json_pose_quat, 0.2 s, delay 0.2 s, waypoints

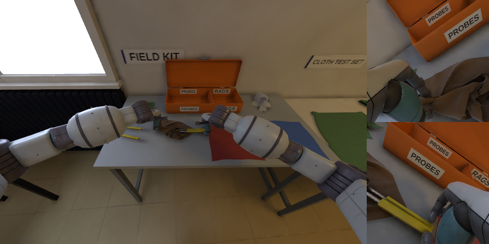R 737 -136 830, 0 1 -100, 100 4 0, 11, tips 25 36 133, 26 78 136, 8 56 78. L 747 160 847, -1 0 -100, -100 0 1, 0, tips 22 -52 152, 31 -71 155, 6 -66 152. Base. Head 0 45. Camera 196 0 1447, 71 0 -71, 0 -100 0
{"right": {"position": [0.737, -0.136, 0.830], "rotation": [0.001, -0.692, -0.722, -0.003], "gripper": 0.011, "thumb": [0.025, 0.036, 0.133], "index": [0.026, 0.078, 0.136], "middle": [0.008, 0.056, 0.078]}, "left": {"position": [0.747, 0.160, 0.847], "rotation": [0.001, 0.706, -0.708, -0.004], "gripper": 0.000, "thumb": [0.022, -0.052, 0.152], "index": [0.031, -0.071, 0.155], "middle": [0.006, -0.066, 0.152]}, "base": [0.000, 0.000, 0.000], "head": [0.001, 0.786]}

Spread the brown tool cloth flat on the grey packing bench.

{"right": {"position": [0.737, -0.140, 0.830], "rotation": [-0.002, -0.692, -0.722, 0.000], "gripper": 0.000, "thumb": [0.024, 0.042, 0.131], "index": [0.028, 0.069, 0.132], "middle": [0.008, 0.056, 0.079]}, "left": {"position": [0.747, 0.161, 0.847], "rotation": [0.000, 0.709, -0.705, -0.005], "thumb": [0.024, -0.070, 0.144], "index": [0.029, -0.055, 0.148], "middle": [0.007, -0.063, 0.151]}}
